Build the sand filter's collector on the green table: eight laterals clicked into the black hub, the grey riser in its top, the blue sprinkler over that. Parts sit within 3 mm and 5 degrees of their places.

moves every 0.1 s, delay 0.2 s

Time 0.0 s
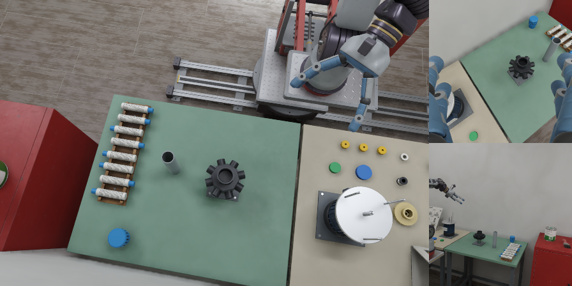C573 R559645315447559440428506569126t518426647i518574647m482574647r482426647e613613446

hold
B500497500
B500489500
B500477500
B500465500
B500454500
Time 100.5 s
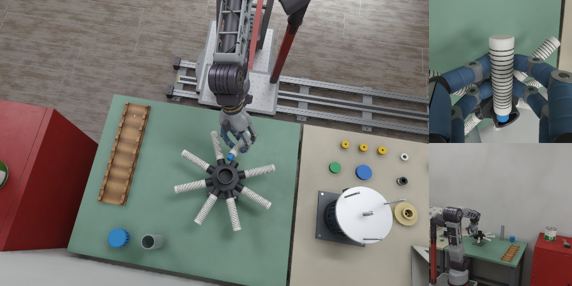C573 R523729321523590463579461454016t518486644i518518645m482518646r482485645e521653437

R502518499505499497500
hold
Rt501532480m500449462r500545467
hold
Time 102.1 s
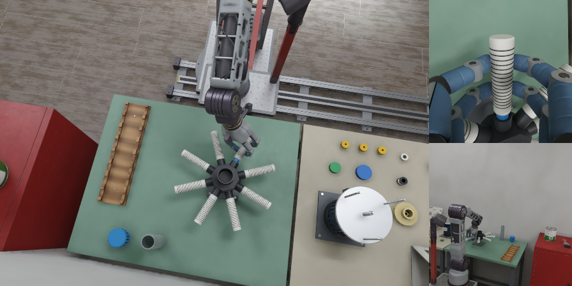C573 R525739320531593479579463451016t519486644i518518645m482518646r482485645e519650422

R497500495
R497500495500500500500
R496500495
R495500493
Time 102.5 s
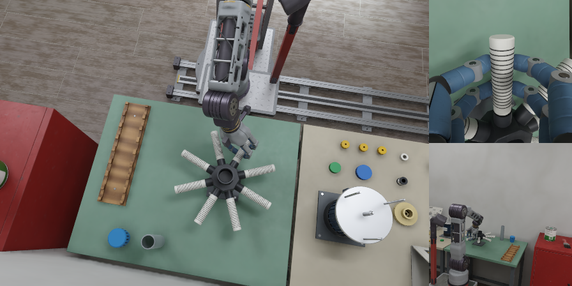C573 R524739319531593479579463451016t519486644i518518645m482518646r482485645e519650420

R495500491t499532481i500451463r500545468
R494499490t499533479i500451465r500546466
R500500500
hold
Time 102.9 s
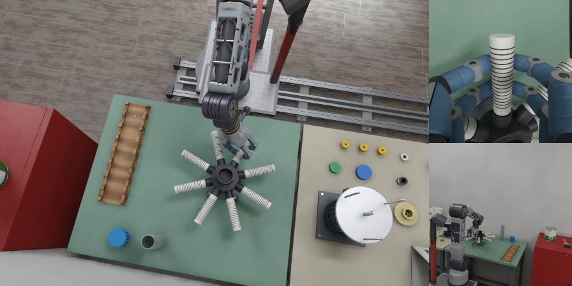C573 R524739318532593480579463451016t519486644i518519645m482518646r482485644e519650418

R499500500
hold
hold
hold
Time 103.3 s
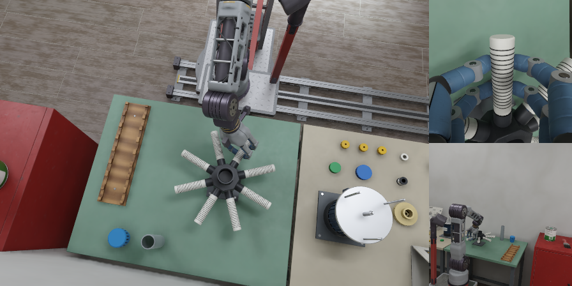C573 R524739318531593479579462451016t519486644i518519645m482518646r482485644e519650420

R499499501
R499499502
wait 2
Rt500518491i500471486m500470485r500527486
R499499501t501500500i500499500m500499500r500501500
R498499501t500499500i500500501m500500501r500500501
R498497501i500499500m500499500r500499500
R497491503t500500499i500499499m500499499
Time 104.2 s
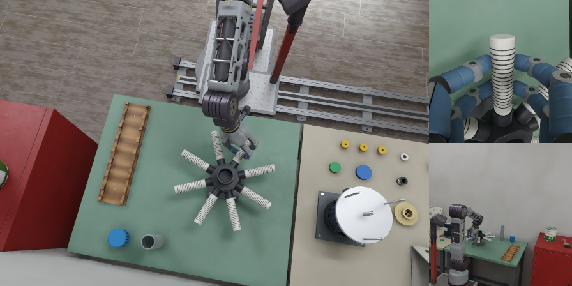C573 R524739319531593479579462451020t519485645i518521646m482520647r482484645e519650420

R494483504498502500500t500499500
R485470498491512502500t500495501i500502499m500502499r500496500
R475461487484523503500t500489502i500508500m500508500r500489501
R467460475478532503500t499486501i500512500m500511500r500486501
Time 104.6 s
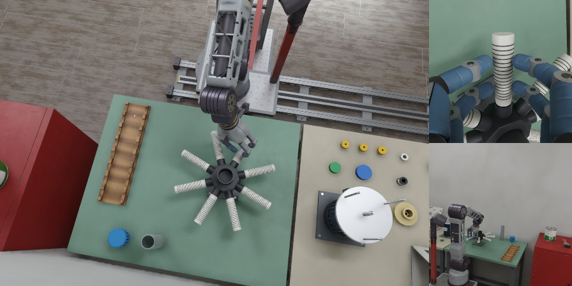C573 R522734319531592477578462450021t519483644i518521646m482521646r482484645e519650422

R464465466475535502500t499487501i500511501m500511500r500486501
R463470462476536499500
R464475462479536494500
R465480462483535489500i500501500
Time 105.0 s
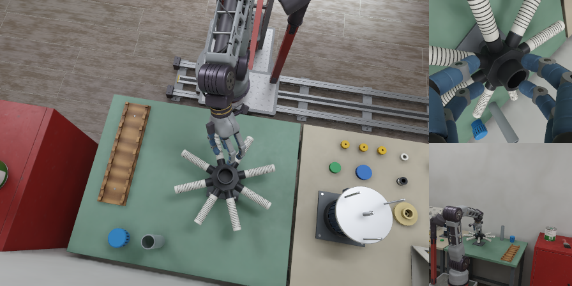C573 R508719308510581442554446435049t518468646i518533647m482532646r482469646e523652435

R466483463485533485500t500499500
R464485462487532481500r500499500
R463485460489531477500
R460487456491532471500
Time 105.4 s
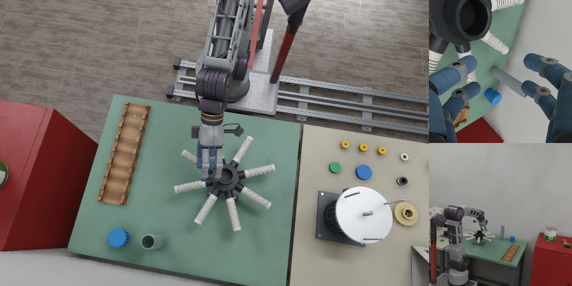C573 R494710293490566425511426433053t518466646i518535647m482535646r482466646e522651431

R457488454491533466500
R456492454492532462500
R457495455493529459500
R456500455493525457500
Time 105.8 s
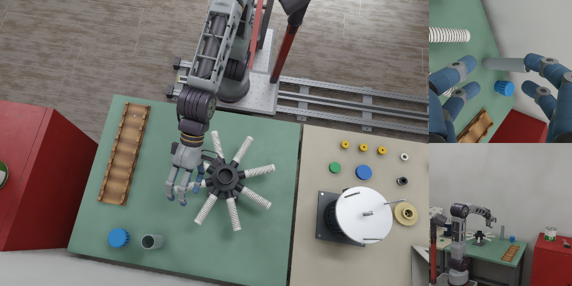C573 R477705275483562424453427451053t518465646i518535647m482535646r482465646e518649414

R457503456493522456500
R462506461493518457500
R471508468494513461500
R483509480495508473500
